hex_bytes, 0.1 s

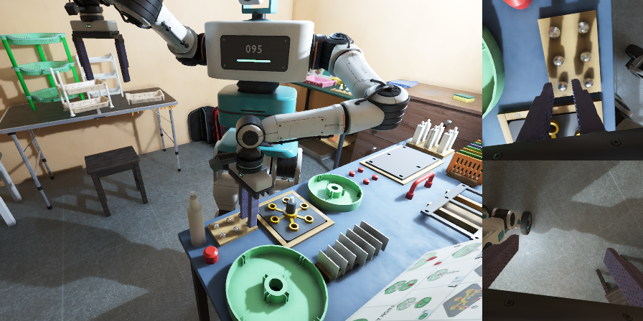R -446 175 856, 0 100 0, -98 0 21, 128. L 20 481 509, 0 100 0, -52 0 85, 28. Base. Camera 517, 0 50 86, 100 0 0

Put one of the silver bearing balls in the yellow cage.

8008008008008008000008007FF831800800800C88800800800
